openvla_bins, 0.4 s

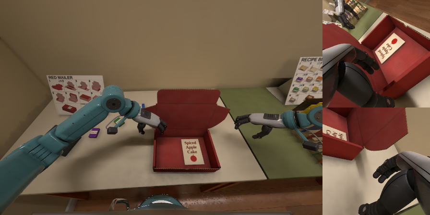R 381 107 507, -5 63 77, -77 -52 38, 59, tips 15 10 124, 21 84 125, 4 84 125. L -41 106 491, 1 64 77, -100 3 -1, 64, tips 15 -9 125, 21 -87 126, 4 -88 125. Base. Head 0 48. Camera 566, 0 -67 -74

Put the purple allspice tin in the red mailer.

128 128 128 128 128 128 158 128 128 128 128 128 128 128 128 128 52 120 141 128 130 130 168 128 129 128 128 128 128 128 130 128 128 128 128 128 128
